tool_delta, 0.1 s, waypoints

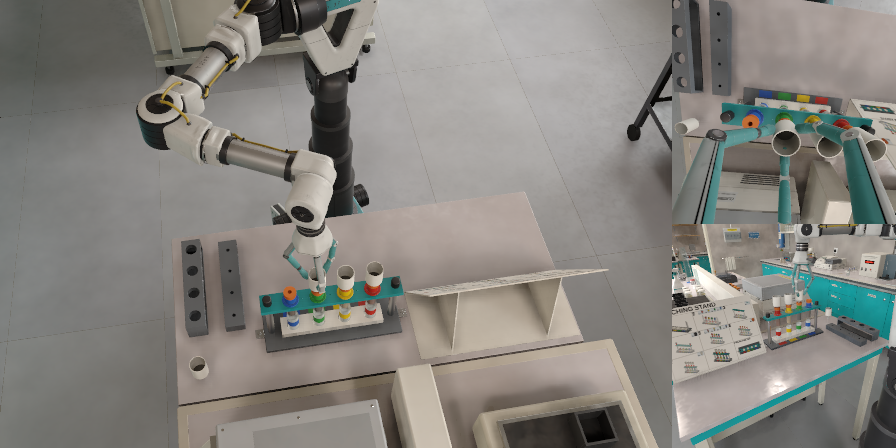R -35 1374 774, 3 100 -2, 97 -4 -24, 34, tips 0 -21 199, 21 13 199, -21 13 199. Base. Camera 1624, 1 83 56, 100 -1 0

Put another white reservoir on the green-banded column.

R500500509500500500486t500512496i482492494m516491495 B500499500
